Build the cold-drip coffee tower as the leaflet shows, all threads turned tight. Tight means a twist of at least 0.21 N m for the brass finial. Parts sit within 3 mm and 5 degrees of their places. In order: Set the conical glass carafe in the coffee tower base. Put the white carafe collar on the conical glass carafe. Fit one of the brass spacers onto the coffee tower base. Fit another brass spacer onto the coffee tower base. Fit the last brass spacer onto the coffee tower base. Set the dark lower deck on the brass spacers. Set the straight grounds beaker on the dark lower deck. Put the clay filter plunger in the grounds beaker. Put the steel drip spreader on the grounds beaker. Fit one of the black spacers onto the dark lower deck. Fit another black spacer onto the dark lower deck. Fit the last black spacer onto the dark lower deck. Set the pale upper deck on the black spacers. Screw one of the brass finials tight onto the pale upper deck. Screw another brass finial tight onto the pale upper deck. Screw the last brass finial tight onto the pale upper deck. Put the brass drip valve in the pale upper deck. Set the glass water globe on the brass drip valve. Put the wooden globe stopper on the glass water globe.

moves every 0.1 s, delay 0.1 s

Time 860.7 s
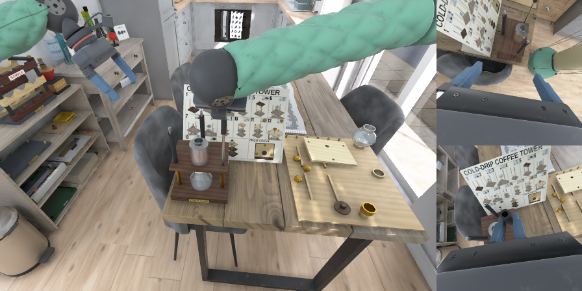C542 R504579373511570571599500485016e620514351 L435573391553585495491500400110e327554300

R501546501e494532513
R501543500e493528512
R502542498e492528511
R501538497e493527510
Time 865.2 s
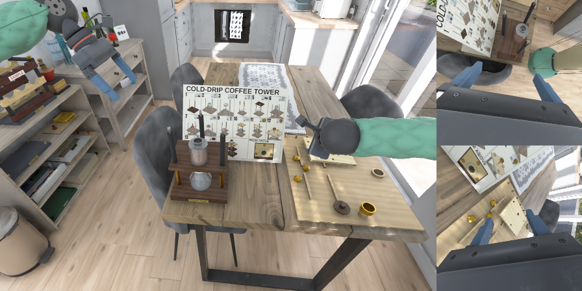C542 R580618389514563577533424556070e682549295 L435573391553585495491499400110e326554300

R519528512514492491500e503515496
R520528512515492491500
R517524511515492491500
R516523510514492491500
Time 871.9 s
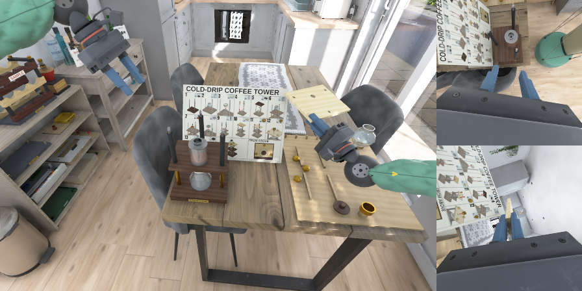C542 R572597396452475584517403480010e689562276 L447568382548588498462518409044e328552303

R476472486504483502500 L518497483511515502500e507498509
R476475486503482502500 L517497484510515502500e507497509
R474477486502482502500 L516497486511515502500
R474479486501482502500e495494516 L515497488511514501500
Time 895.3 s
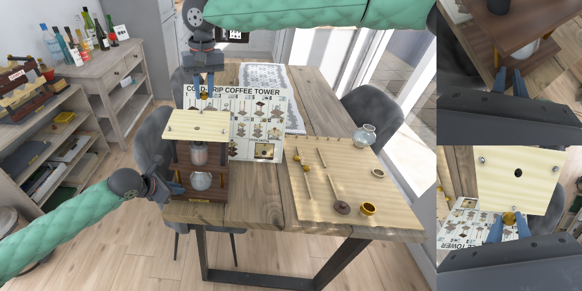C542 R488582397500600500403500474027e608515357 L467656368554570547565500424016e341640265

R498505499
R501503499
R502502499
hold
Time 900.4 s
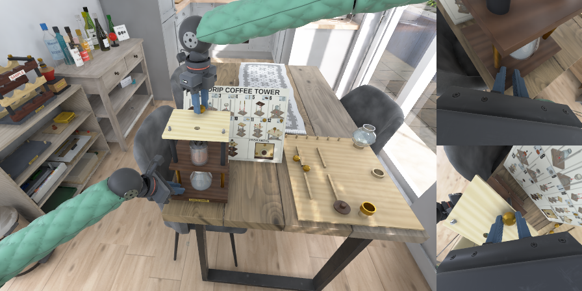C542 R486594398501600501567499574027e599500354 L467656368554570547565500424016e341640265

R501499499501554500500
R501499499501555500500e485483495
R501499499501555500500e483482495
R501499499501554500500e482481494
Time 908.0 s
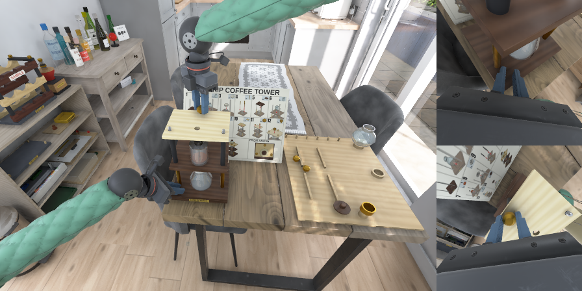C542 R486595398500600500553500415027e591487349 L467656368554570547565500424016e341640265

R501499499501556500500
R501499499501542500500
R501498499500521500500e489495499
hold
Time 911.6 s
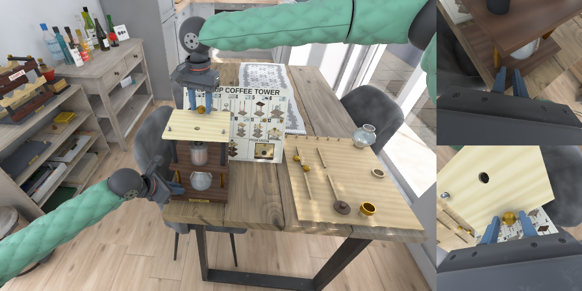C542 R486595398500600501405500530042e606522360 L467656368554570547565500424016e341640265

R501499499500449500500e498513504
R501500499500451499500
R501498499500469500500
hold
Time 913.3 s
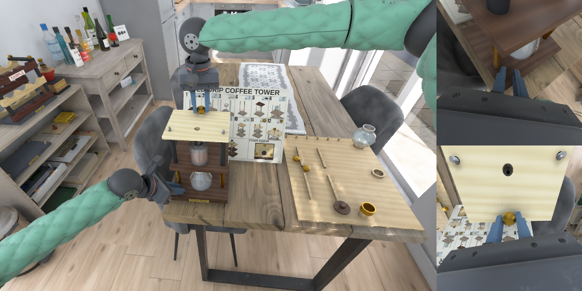C542 R486595398500600501400500508027e606523360 L467656368554570547565500424016e341640265

R501499499500556501500
R501499499501555500500e494492500
R501499499501555500500e494489499
R501499499500556501500
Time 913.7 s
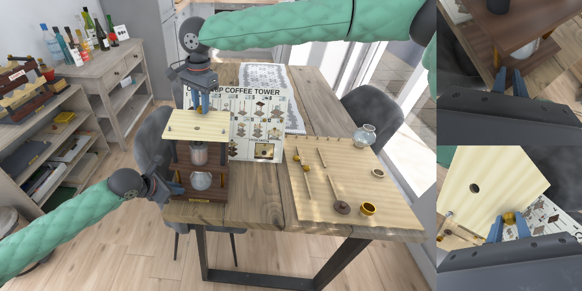C542 R486595398501600501439500579027e604517359 L467656368554570547565500424016e341640265

R501499499500555501500e494491499
R501499499501555501500
R501499499501555500500e492489499
R501499499500555500500e491488499
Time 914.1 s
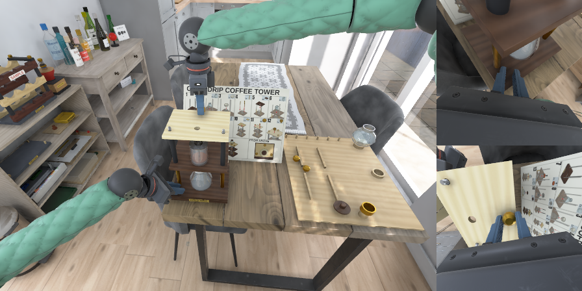C542 R486595398501600501507499600027e603513358 L467656368554570547565500424016e341640265

R501499499500555500500
R501499499501555501500e492488498
R501499499501555501500
R501499499501556500500e489486497
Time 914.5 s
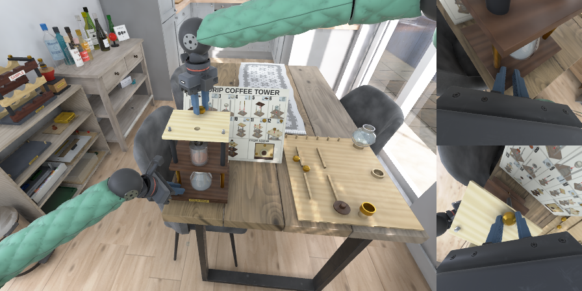C542 R486595398501600500577499563027e601507356 L467656368554570547565500424016e341640265

R501499499500555500500e488485497
R501499499500555500500
R501499499501556500500e487484496
R501499499501555500500
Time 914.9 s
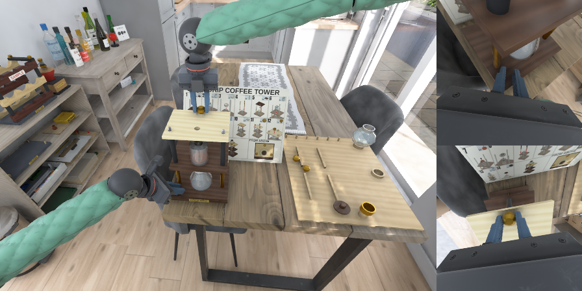C542 R486595398501600500599499486027e598499354 L467656368554570547565500424016e341640265

R501499499500555500500e486483495
R501498499500556501500
R501498499501555500500e483481494
R501498499501554500500e481480493
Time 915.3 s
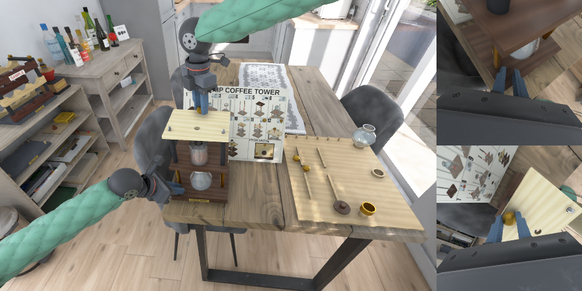C542 R486595398501600500556500417027e593490350 L467656368554570547565500424016e341640265

R501498499501552500500
R501498499501532500500
hold
hold
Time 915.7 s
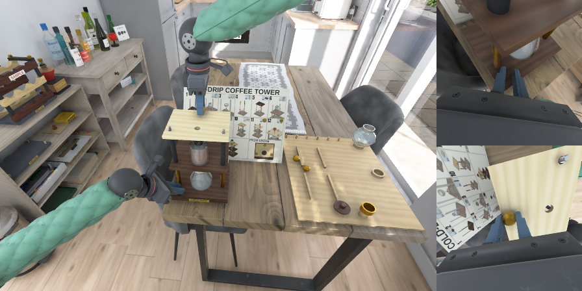C542 R486595398501600500490500400027e587482347 L468656368554570547565500424016e341640265

hold
R501498499500500501515
hold
hold
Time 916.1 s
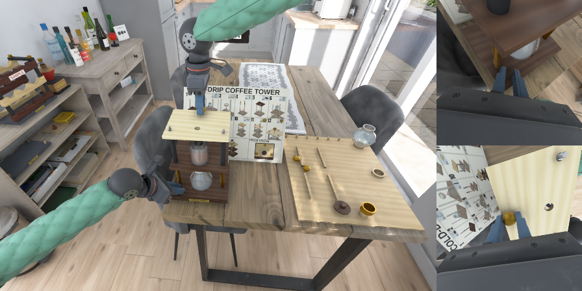C542 R486595398500600500490500401030e587482347 L468656368554570547565500424016e341640265

hold
hold
hold
R501499499500488500500e498507505
R501499499500468500500
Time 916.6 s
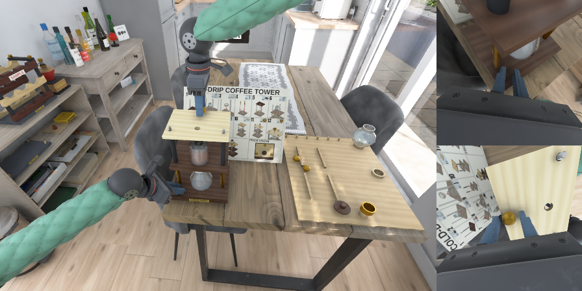C542 R486595398500600500490500400042e588482347 L468656368554570547565500424016e341640265

R502499499500454500500e511525513
R502500500500450500500
R501499500500449500500e509525512
R501499499500449499500
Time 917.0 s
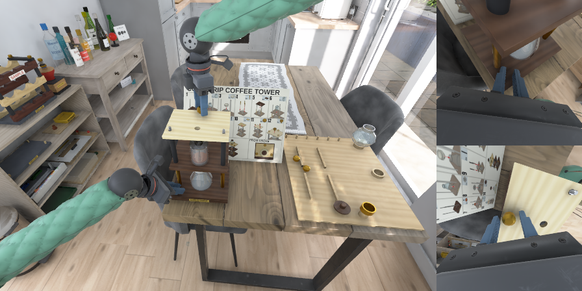C542 R486595398500600500548500413042e593489350 L468656368554570547565500424016e341640265

R500499498500448499500e507524511
R501500499500448500500e507524511
R501499499500449500500
R501499499500448500500e505522509
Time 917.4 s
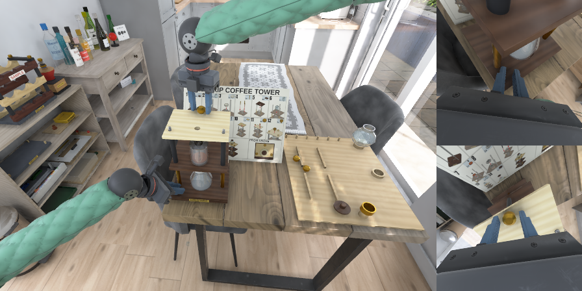C542 R486595398501600501595499470042e597497353 L467656368554570547565500424016e341640265

R502499499499448500500
R501498500500448499500e503519507
R501499500500449499500
R500499499500449500500e502519507
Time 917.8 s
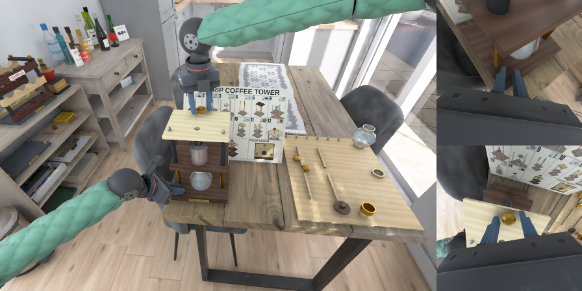C542 R486595398501600501584499554042e601507356 L467656368554570547565500424016e341640265

R501500499499448500500
R502499499500448500500e501517506
R502499499500449500500
R500498499500449500500e500517506
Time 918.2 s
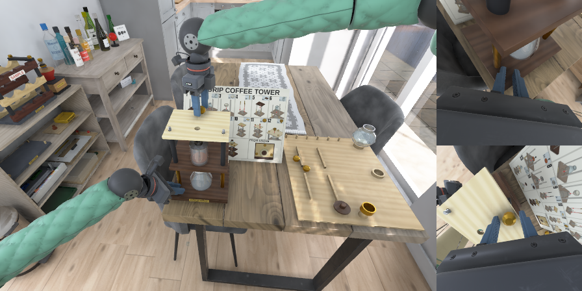C542 R486595398500600501522499598042e604513357 L467656368554570547565500424016e341640265

R501500499500450499500
R501499499500449499500e499515505
R501499499500448500500
R501498499500449500500e500514504
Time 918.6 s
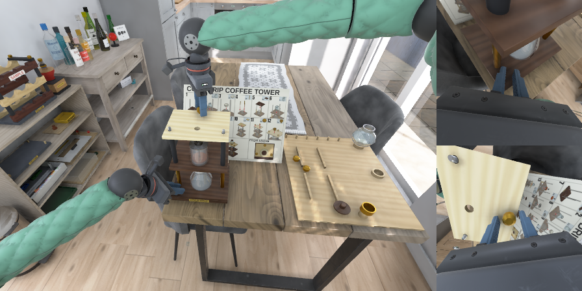C542 R486595398501600501457500590042e604517359 L467656368554570547565500424016e341640265

R502499499500448500500
R501499499500448500500e499512504
R501500499500449499500
R500498499500449499500e498512504
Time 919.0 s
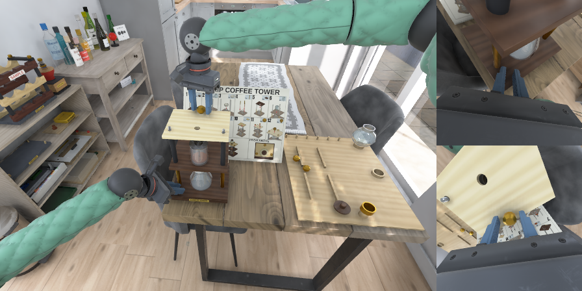C542 R486595398500600501406500534042e606522360 L467656368554570547565500424016e341640265

R501499499499448500500
R501499499499448500500e498513504
R501499499500460500500
R501499499501481500500
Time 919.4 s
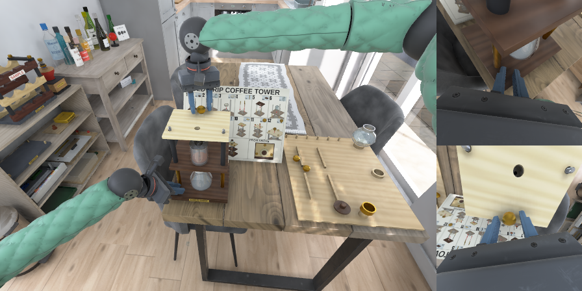C542 R486595398500600500412500452042e606527361 L467656368554570547565500424016e341640265

hold
hold
R501498499500500500478
hold
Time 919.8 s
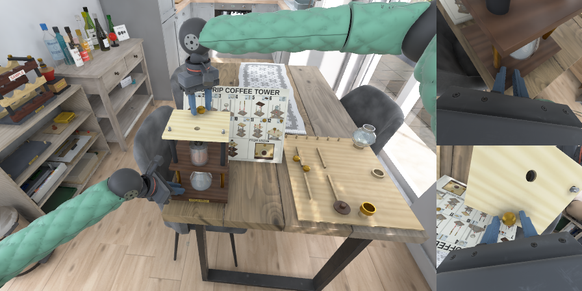C542 R486595398500600501417501444042e607527361 L467656368554570547565500424016e341640265

hold
R501499499
hold
hold
R501499499500512500504
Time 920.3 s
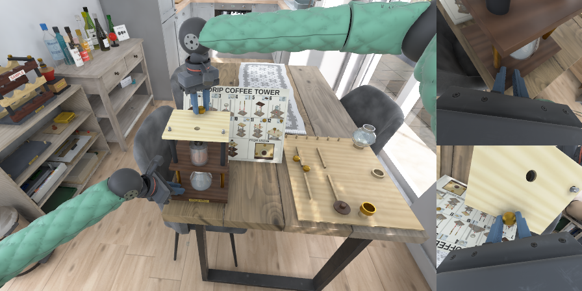C542 R486595398501600501417501444027e606527361 L467656368554570547565500424016e341640265

R501499499500532501500e495497501
R501499499500546501500
R501499499500551501500e495494500
R501499499500551501500
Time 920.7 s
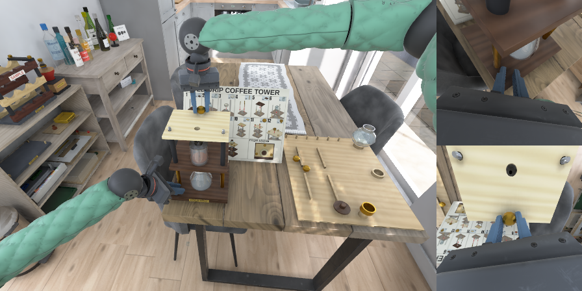C542 R486595398500600501400500500027e606524360 L467656368554570547565500424016e341640265

R501499499500552500500e495493500
R501499499500551500500
R501499499501551500500e494491500
R501499499501552500500
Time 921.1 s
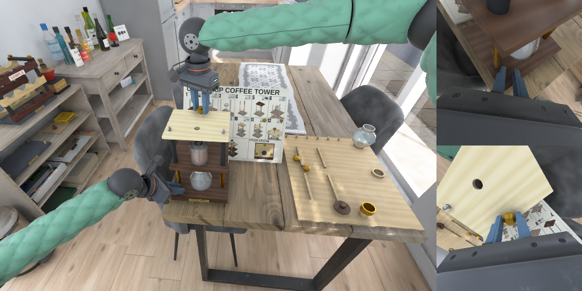C542 R486595398501600500422500563027e605521360 L467656368554570547565500424016e341640265

R501499499501551501500e494491499
R501499499500551501500
R502499499500551501500e494491499
R502499499500551500500
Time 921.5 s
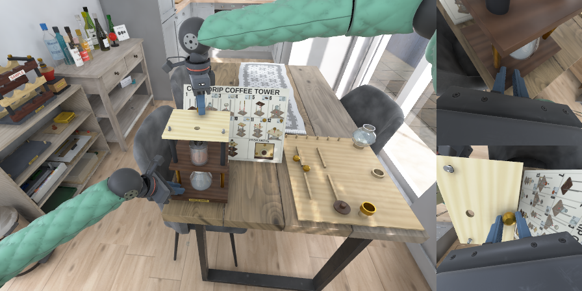C542 R486595398501600501487499599027e604516358 L467656368554570547565500424016e341640265

R502499499501552500500e492490499
R501499499501551500500e492489499
R501499499500551500500
R501499499500551500500e491489499
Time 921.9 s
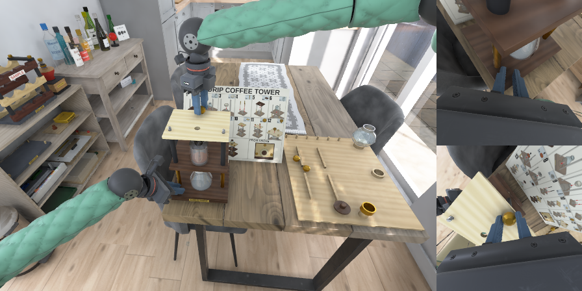C542 R486595398501600501560499580027e602510357 L467656368554570547565500424016e341640265

R502499499501551500500
R501499499501552500500e491487497
R501499499501552500500e489486497
R501499499501551500500e489486497
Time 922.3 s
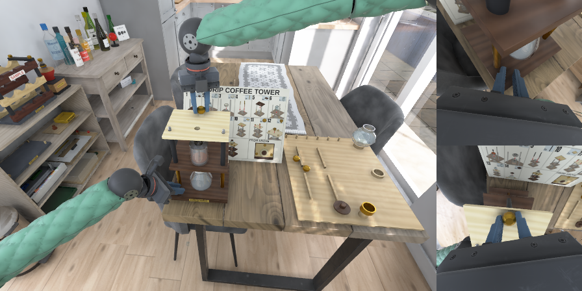C542 R486595398501600501599499516027e600504355 L467656368554570547565500424016e341640265

R501499498500551501500e489486497
R501499498500552501500
R501499499500552500500e487486497
R501499499500551500500
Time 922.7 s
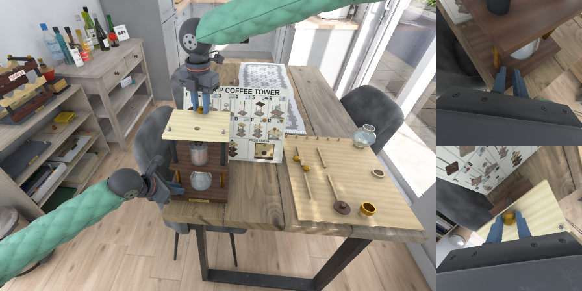C542 R486595398501600500582500442027e596496353 L467656368554570547565500424016e341640265

R501499499501551500500e485484495
R501499499501551500500
R501499499501551500500e482482494
R501499499501539501500
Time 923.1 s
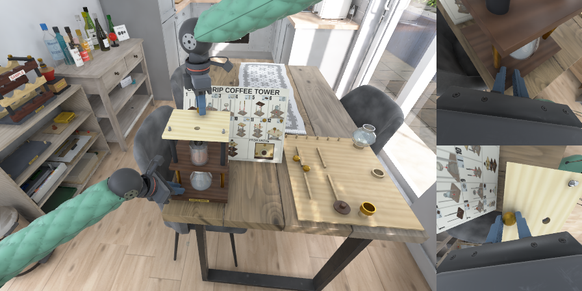C542 R486595398501600500509500400027e589485348 L467656368554570547565500424016e341640265

R501499499501519500500
hold
hold
R501498499500499501515
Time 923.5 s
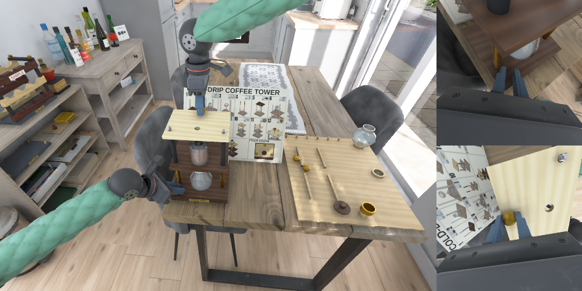C542 R486595398501600500492500400027e588483347 L467656368554570547565500424016e341640265

hold
R501498499500500500500
hold
R501499499500496500500
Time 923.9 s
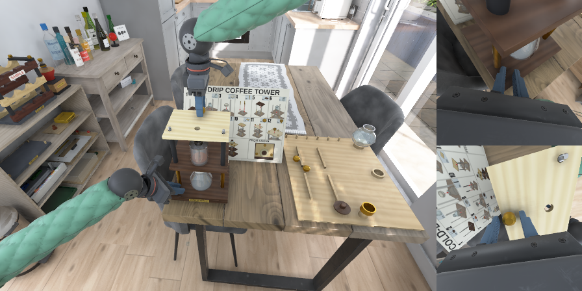C542 R486595398501600500492500400042e588483347 L468656368554570547565500424016e341640265

R501499499500478500500e503513508
R501499499500460500500
R501499499500451500500e510525512
R502500500500448500500
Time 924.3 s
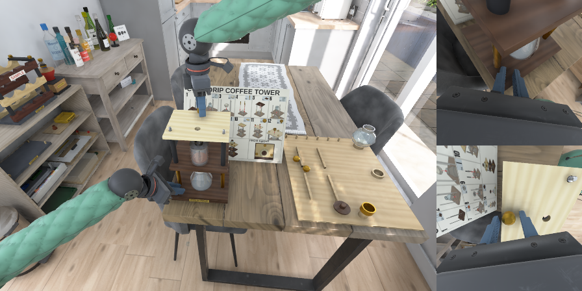C542 R486595398501600500533500405042e591487349 L468656368554570547565500424016e341640265

R502499499500449500500e508525511
R501499499500449499500
R501499499500449499500e505522510
R501499499499449500500
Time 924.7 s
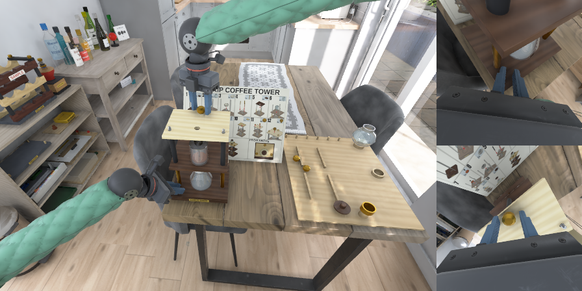C542 R486595398501600501589499455042e596495352 L467656368554570547565500424016e341640265

R501498499499449500500e505522509
R502500500500449500500
R501499499500449500500e502519508
R501499499500448499500
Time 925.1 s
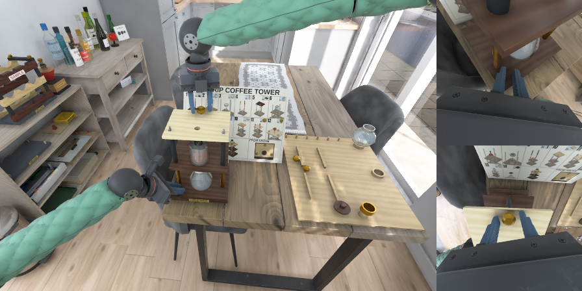C542 R486595398501600501596499529042e600503355 L467656368554570547565500424016e341640265

R500498499500449499500e501518507
R501500499500448500500
R501499499499448500500e502518506
R502500499499448500500
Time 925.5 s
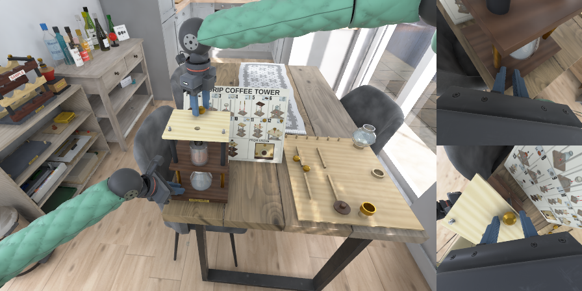C542 R486595398501600501539499592042e603512357 L467656368554570547565500424016e341640265

R500498499500449500500e501515505
R501499499500448499500
R501498499500448499500e499515505
R501500499500449500500
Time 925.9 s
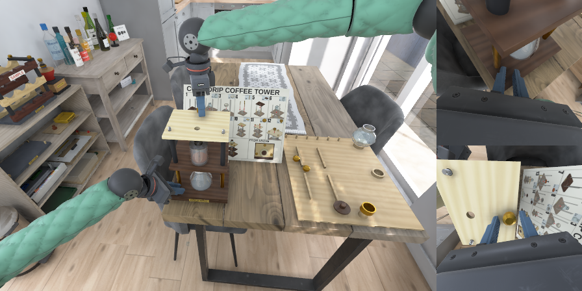C542 R486595398501600501473500596042e604516358 L467656368554570547565500424016e341640265

R501499499500449500500e501514504
R502499500500449500500
R501498499500447500500e499513504
R501500499500448500500
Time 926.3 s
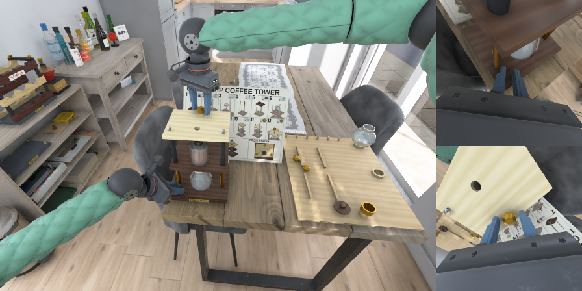C542 R486595398500600501414500551042e605521359 L467656368554570547565500424016e341640265

R500498499500449500500e498512504
R501499499500448499500
R501499499500448499500e498512504
R501499499499452500500
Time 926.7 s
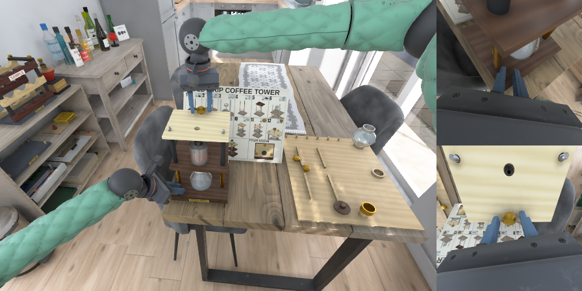C542 R486595398501600501403501476042e606525360 L467656368554570547565500424016e341640265

R501499499499470500500
hold
hold
R501498499501500500478
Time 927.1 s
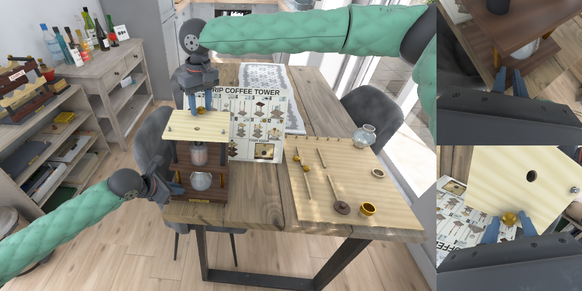C542 R486595397501600500418501443042e606529361 L467656368554570547565500424016e341640265

hold
hold
hold
hold
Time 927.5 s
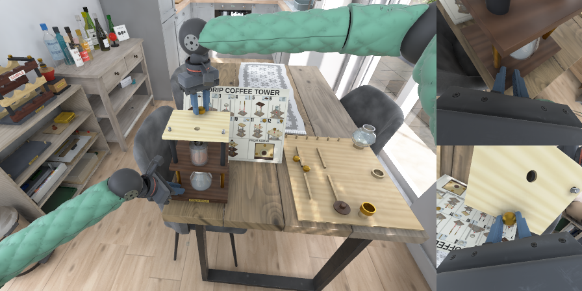C542 R486595398501600501418501443027e607528361 L467656368554570547565500424016e341640265

hold
R501499499500503501500e497500501
R501499499500521501504e495498501
R501499499500540500500
R501499499500549501500e496494500
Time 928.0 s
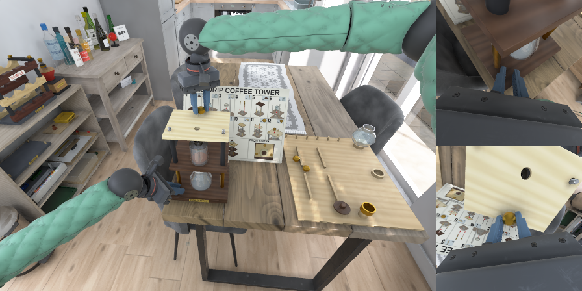C542 R486595398501600501405501470027e606526361 L467656368554570547565500424016e341640265

R501499499500550501500
R501499499500551500500e496494500
R501499499500550500500
R501499499501550500500e495493500
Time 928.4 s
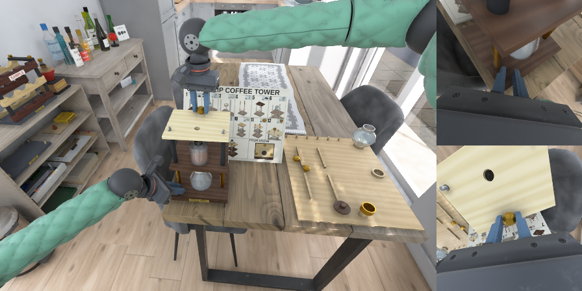C542 R486595398500600500410500544027e606522360 L467656368554570547565500424016e341640265

R501499499501550501500e495491499
R502499499501551501500
R502499499500550500500e494492500
R502499499500551500500
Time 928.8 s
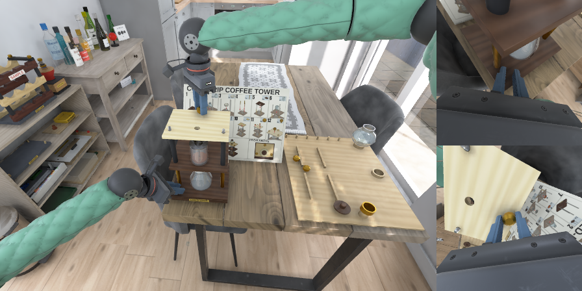C542 R486595398501600501465499594027e604517359 L467656368554570547565500424016e341640265

R502499499500550500500e494490499
R502499499500550501500
R502499499501551500500e493490499
R502499499501551500500
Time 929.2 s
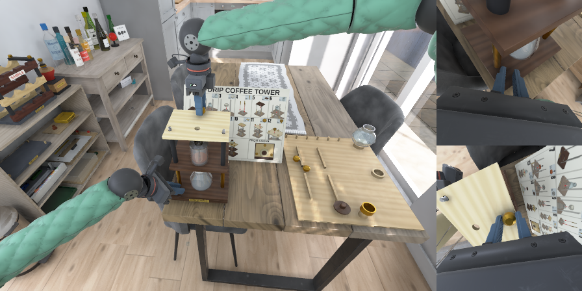C542 R486595398500600501529499596027e604514358 L468656368554570547565500424016e341640265

R502499499500551500500e491489499
R502499499500551500500
R502499498500550500500e490488498
R502499498500550500500
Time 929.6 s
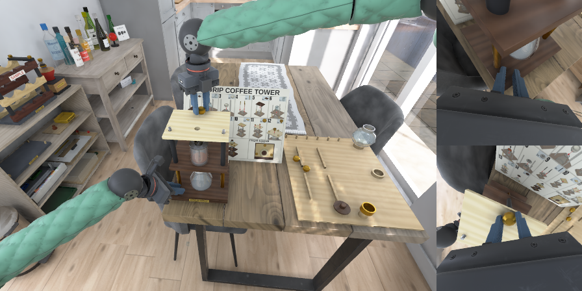C542 R486595398501600501587499549027e601508356 L468656368554570547565500424016e341640265

R502499498500548500500e490488498
R502499498500538500500
R501499498500526500500
R501499498500521500500
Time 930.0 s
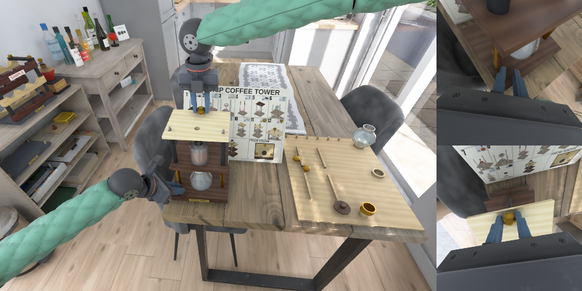C542 R486595398501600500599499490027e599501354 L468656368554570547565500424016e341640265

R501499498500520500500e493495500
R501499498500520500500
R502499499501520500500
R502499500500520500500
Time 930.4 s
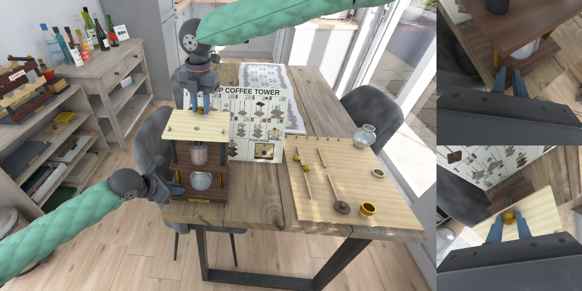C542 R486595397500600501590500457028e597498353 L468656368554570547565500424016e341640265

R502498500500520500500
R502498500500521500500e491495500
R502498499500520500500
R501498499500520500500
